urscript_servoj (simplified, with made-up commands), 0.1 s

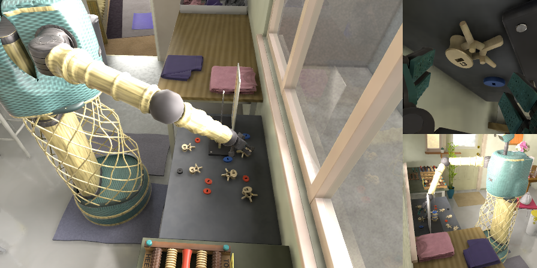R joints 86 41 42 79 17 2 -95, 885 -320 68, 55 33 -76, -51 86 0, 95. Torso joints 812. Base. Camera 462 -1223 1171, 13 68 -72, 98 -19 0
servoj([1.5060, 0.7173, 0.7390, 1.3705, 0.2986, 0.0407, -1.6586])
rq_move(38)
set_torso([0.812])
set_base([0.000, 0.000, 0.0000])

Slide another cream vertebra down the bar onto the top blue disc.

servoj([1.4604, 0.6780, 0.7600, 1.2989, 0.2955, 0.0190, -1.6498])
set_base([0.000, 0.000, 0.0002])
